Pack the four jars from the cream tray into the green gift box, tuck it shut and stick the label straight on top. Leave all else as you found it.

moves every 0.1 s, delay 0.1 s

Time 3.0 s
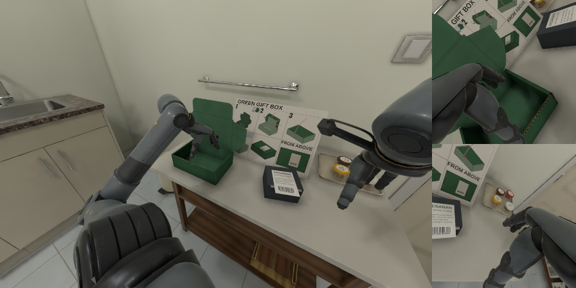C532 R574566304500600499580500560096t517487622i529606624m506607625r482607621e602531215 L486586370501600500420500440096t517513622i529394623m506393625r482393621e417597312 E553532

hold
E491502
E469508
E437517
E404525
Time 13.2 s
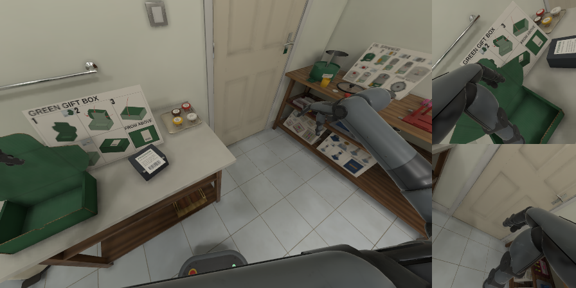C548 R602605372508599511474492596096t517487622i529606623m506607625r487540567e618581258 L367579289500600500514500401096t517513622i529394623m506393625r487460567e384591200 E492548

R508498493495503500500
R504499496
hold
R500500500500500499500
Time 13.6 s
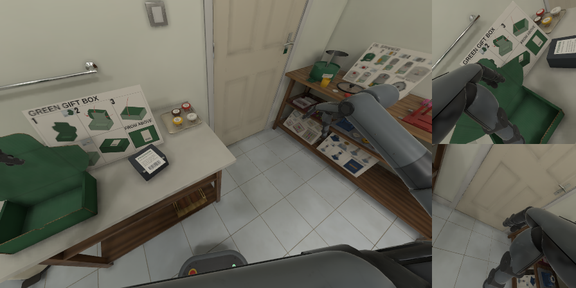C548 R605605370508599506477496597096t517487622i529606623m506607625r487540567e619580258 L367579289500600500514500401096t517513622i529394623m506393625r487460567e384591200 E492548

hold
hold
B500500501
B502500507
B505500518
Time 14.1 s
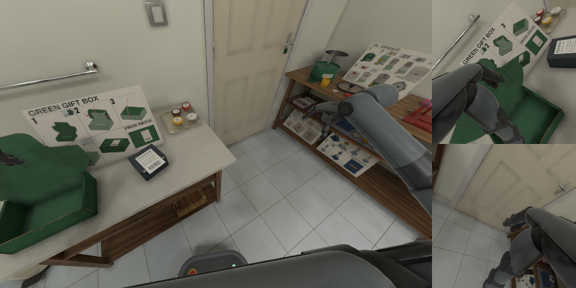C548 R605605370509599506477496597096t517487622i529606623m506607625r487540567e618579259 L367579289500600500514500401096t517513622i529394623m506393625r487460567e384591199 E492548

B509500532
L498501500 B512500543
R498500502 B515501553
B518501561
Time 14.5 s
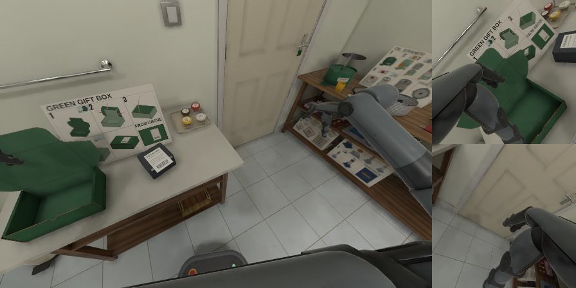C548 R605605370509599506477496597096t517487622i529606623m506607625r487540567e617580262 L366579288500600500514500401096t517513622i529394623m506393625r487460567e385591198 E492548

B520501568
R499500501 B521501572
B522502576
L499500499 B523502578
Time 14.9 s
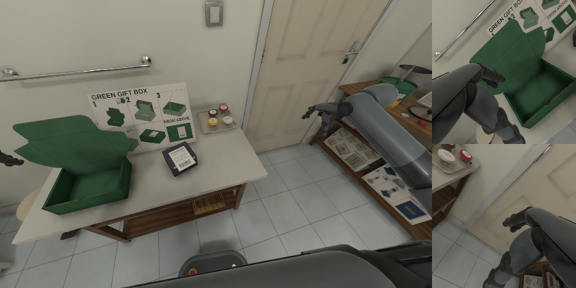C548 R604605370509599506477496597096t517487622i529606623m506607625r487540567e617579263 L366579288500600500514500401096t517513622i529394623m506393625r487460567e385591197 E492548

B523502577
B522502573
B520502568
B518501562
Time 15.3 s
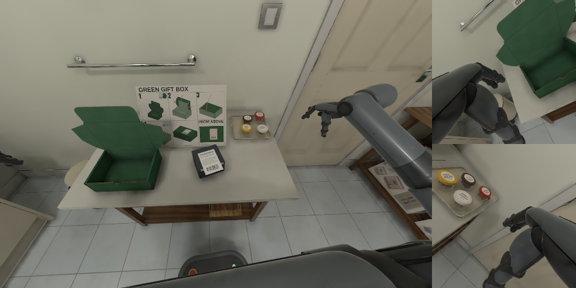C548 R604605370509599506477496597096t517487622i529606623m506607625r487540567e617579262 L366579288500600500514500401096t517513622i529394623m506393625r487460567e385591197 E492548

L501500499 B516501553
B513501545
R501500499 B510501534
L501499500 B507501523
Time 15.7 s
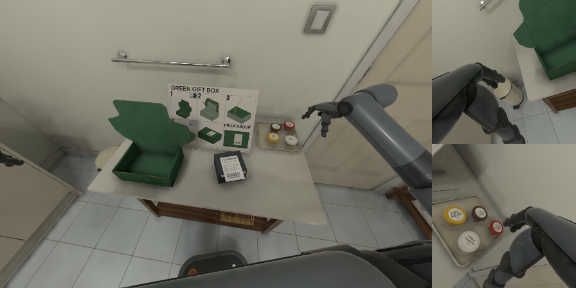C548 R604605370509599506477497597096t517487622i529606623m506607625r487540567e618579260 L367579288501600500514500401096t517513622i529394623m506393625r487460567e385591198 E492548

R501499498 L501499500 B503500510
R502500498 L501499501
hold
hold
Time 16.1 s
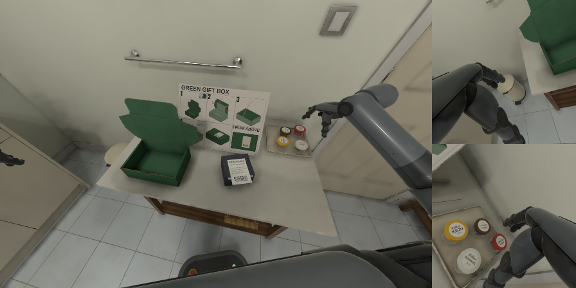C548 R605605370509599506477496597096t517487622i529606623m506607625r487540567e619579258 L367579289501600500514500401096t517513622i529394623m506393625r487460567e384591200 E492548

hold
hold
hold
hold
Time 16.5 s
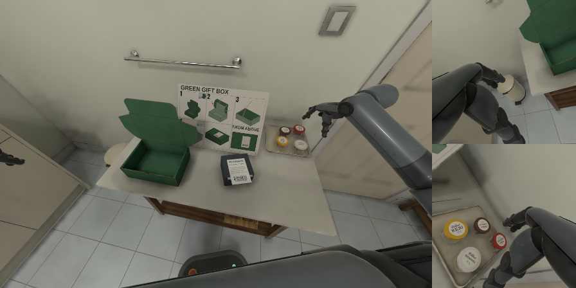C548 R605605370509599506477496597096t517487622i529606623m506607625r487540567e619579258 L367579289500600500514500401096t517513622i529394623m506393625r487460567e385591200 E492548

R496521497t500504501i500497501m500496500
R492542495t500509502i499491501m500490500
R491549495t500502500i500499500m500499500
R493545496t500509502i500495501m500495500r500500498
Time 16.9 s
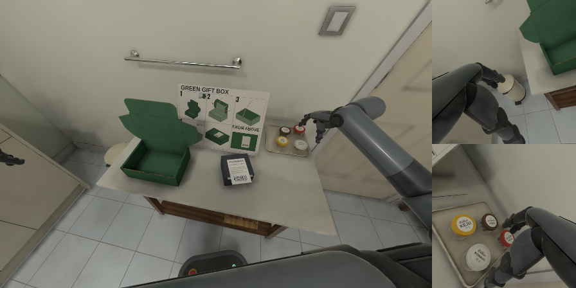C548 R602619368509599506477496597090t517493623i528600625m506601625r487540567e617585255 L367579289500600500514500401096t517513622i529394623m506393625r487460567e384591200 E492548

R497538498t500504500i500496500m500496500r500500499
R499532499
R500528499t500503500i500499500m500499500
R500524499t500510501i500496501m500495500r500501498
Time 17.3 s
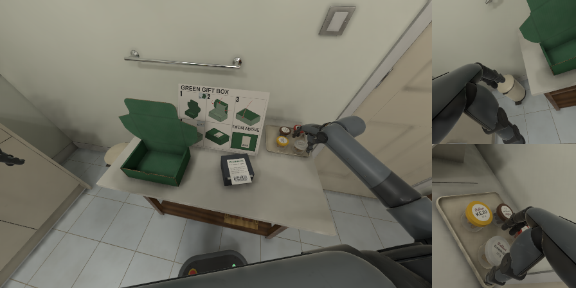C548 R601634368509599506477496597082t517498624i528596625m506597625r487540566e614591253 L367579289500600500514500401096t517513622i529394623m506393625r487460567e384591200 E492548

R500513500t500499500i500499500m500499500r500500501
Ri500500499
Ri500502499
Rt500501500i500499500m500497500
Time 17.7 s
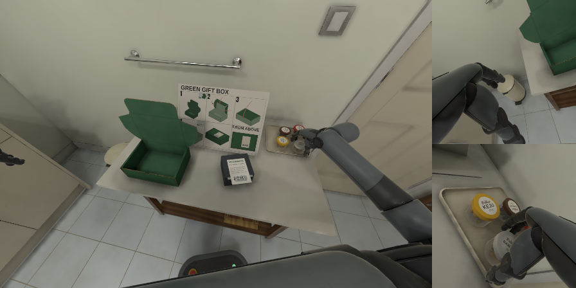C548 R601637368509599506477496597081t517498624i528595625m506596625r487540567e614592253 L367579289500600500514500401096t517513622i529394623m506393625r487460567e384591200 E492548

Rt500508500i499493500m500491500
Rt500511500i499487500m500488500
Rt500510500i499488500m500488500
Rt500510500i499488500m500488500
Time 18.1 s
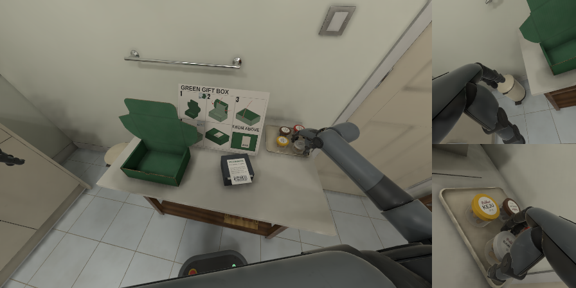C548 R601637368509599506477496597059t517508624i527583625m506584625r487540567e614592253 L367579289500600500514500401096t517513622i529394623m506393625r487460567e384591200 E492548

Rt500510500i500495500m500495500
Rt500497500i500495500m500500499
Rt500503500i500498500m500497499r500500499
Rt500509499i500496500m500493499r500500497
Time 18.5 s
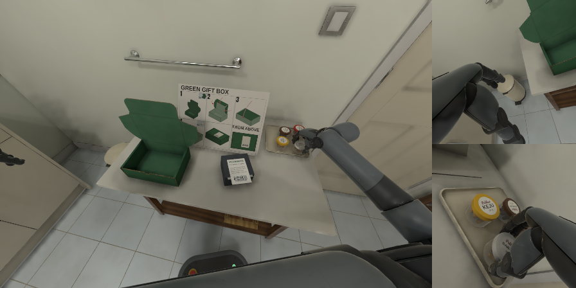C548 R601637368509599506477496597053t517510624i526577625m506580624r487540567e614592253 L367579289500600500514500401096t517513622i529394623m506393625r487460567e384591200 E492548

Rt501517498i500495499m500492499
R500498500t501515498i500494499r500500497
R500488500t501517498i499491499m500489498r500500497
R498476500t501516498r500500497
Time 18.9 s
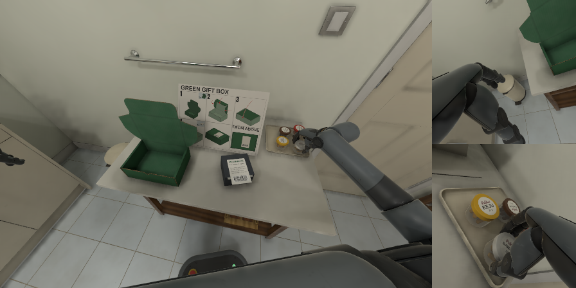C548 R601635368509599506477496597050t517512624i526577625m506579625r487540563e614591253 L367579289500600500514500401096t517513622i529394623m506393625r487460567e384591200 E492548

R491465498500498500500r500500497
R482458496500496500500i500493499r500500497
R469461493500493500500
R460468490500491500500r500501498
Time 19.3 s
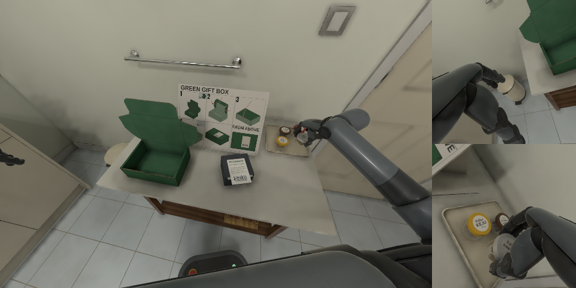C548 R593619366509599507471496596049t517512624i526575625m506579625r487540559e617586254 L367579289500600500514500401096t517513622i529394623m506393625r487460567e384591200 E492548

R455473489500490500500
R453477488499490500500
R452480487499490500500r500501499
R451482486500491501500
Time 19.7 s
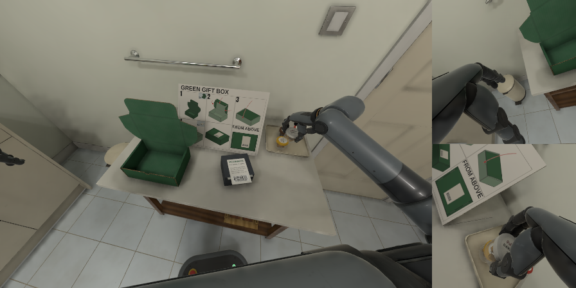C548 R573609361508599508457496590049t517512624i526575625m506579625r487541558e617584257 L367579289500600500514500401096t517513622i529394623m506393625r487460567e384591200 E492548

R450485486500491501500
R450487486500492500500r500501499
R450488485500492500500
R449490485500492501500
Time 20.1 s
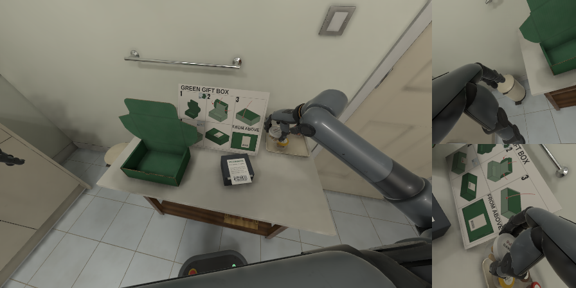C548 R551603354507599509446496584049t517512624i526575625m506579625r486543556e616583263 L367579289500600500514500401096t517513622i529394623m506393625r487460567e384591200 E492548

R448492486499492501500
R448493486499492501500
R448495486500492501500
R448497486500493500500
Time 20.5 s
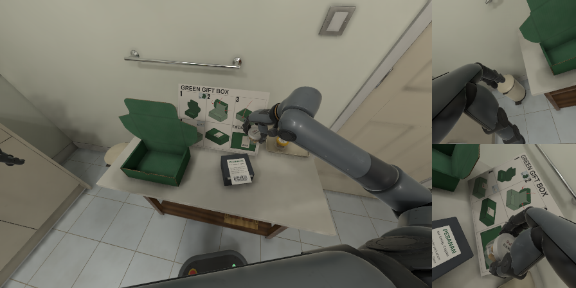C548 R528600347506599509436497577049t517512624i526575625m506579625r486543556e610584275 L367579289500600500514500401096t517513622i529394623m506393625r487460567e384591200 E492548

R449498486500493500500
R448499486500493501500
R448501487500493501500
R448502488500494501500
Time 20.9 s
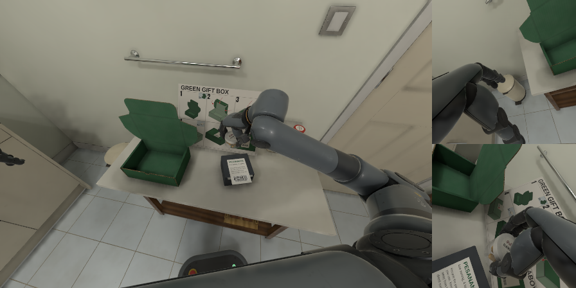C548 R506600341505599509429497570049t517512624i526575625m506579625r486543556e598587289 L367579289500600500514500401096t517513622i529394623m506393625r487460567e384591200 E492548

R447503488500494501500
R447505489500494500500
R448507490500494500500
R448508491500494501500
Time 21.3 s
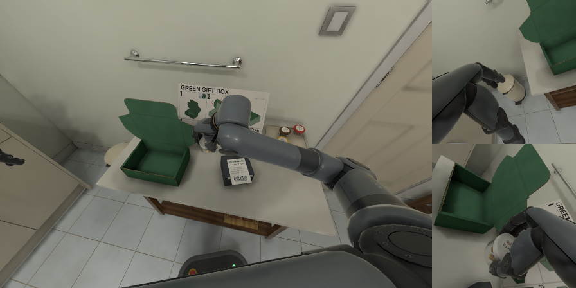C548 R482602336505599510423497563049t517512624i526575625m506579625r486543556e581590300 L367579289500600500514500401096t517513622i529394623m506393625r487460567e385591200 E492548

R448509492500494501500
R449511494500494501500
R449513496500495501500
R449515497500495501500
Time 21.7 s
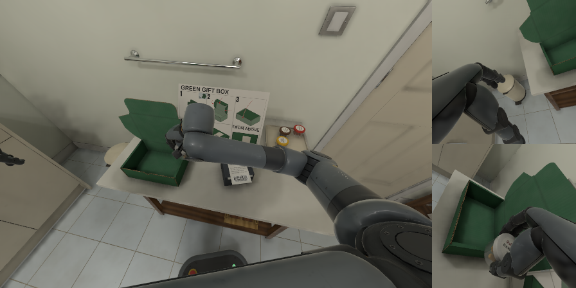C548 R460607333503599510418497557049t517512624i526575625m506579625r486543556e563591307 L367579289500600500514500401096t517513622i529394623m506393625r487460567e384591200 E492548

R449517499501495501500
R453517501501496501500
R472510502500498501500
R491503501
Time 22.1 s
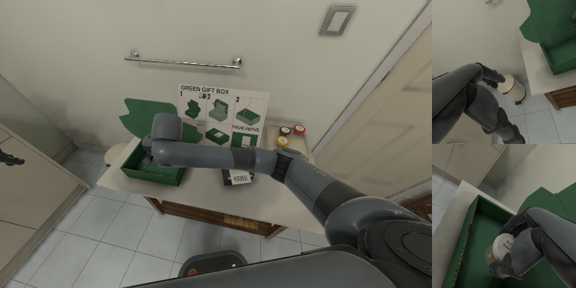C548 R441613333503599510414498552049t517512624i526575625m506579625r486543556e548590308 L367579289500600500514500401096t517513622i529394623m506393625r487460567e385591200 E492548

hold
R503500501 L502499500
hold
R500500500
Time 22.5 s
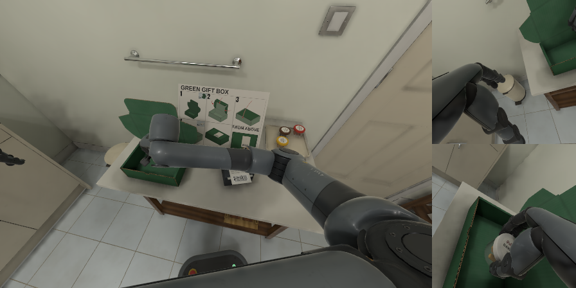C548 R441614333502599510415497552049t517512624i526575625m506579625r486543556e548591308 L367579289500600500514500401096t517513622i529394623m506393625r487460567e384591200 E492548

R500508499
R500523498
R500533499
R500535499500499500500 L500500500
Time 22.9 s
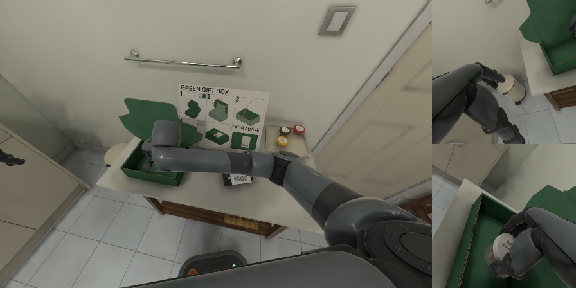C548 R441622333502599510415497552049t517512624i526575625m506579625r486543556e548594306 L367579289500600500514500401096t517513622i529394623m506393625r487460567e384591200 E492548

R500533499
R501531499
R501524500
R501516500
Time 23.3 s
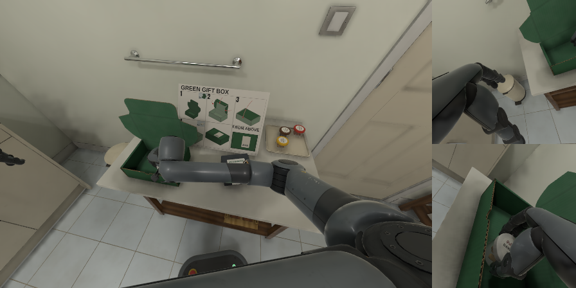C548 R441635333502599510414497551049t517512624i526575625m506579625r486543556e550599302 L367579289500600500514500401096t517513622i529394623m506393625r487460567e385591200 E492548

R500510500t500508499i500497499m500495499
Rt500499500i500499500m500499500
Ri500501500m500501500
Rt500499500i500502500m500502500
Rt500499500i500503500m500502500
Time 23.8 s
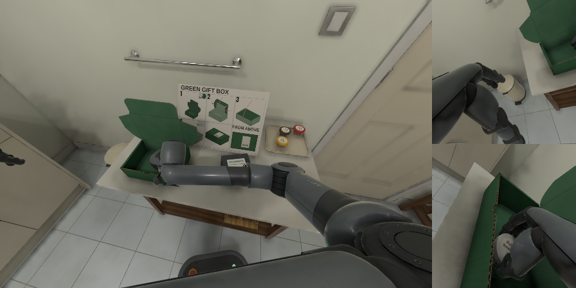C548 R441638333502599510414497551053t517509624i526577625m506581625r486543556e550599301 L367579289500600500514500401096t517513622i529394623m506393625r487460567e385591200 E492548

Rt500498500i500503500m500503500
Rt500493500i501510500m500507500r500499504
Rt500495500r500499505
Rt500498500r500499505
Rt500501500r500499505
